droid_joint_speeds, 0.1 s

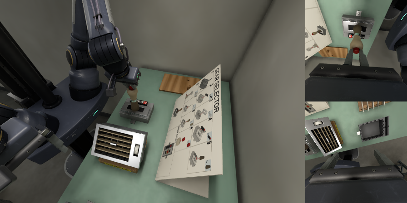R joints -14 5 -1 101 -20 80 17, 379 -221 284, 0 0 -100, 0 -100 0, 110. L joints -18 22 15 109 -38 84 -29, 354 157 206, -7 41 -91, -98 -18 -1, 18. Torso joints 540. Base. Camera 632 -181 592, -31 58 -75, 89 45 -2

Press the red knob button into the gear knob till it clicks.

[0.00, -0.02, 0.00, 0.01, 0.00, 0.01, 0.00, 0.00, -0.17, -0.14, 0.07, -0.32, 0.08, 0.50, -0.09, 1.00, -0.002, 0.000, 0.000, 0.00]
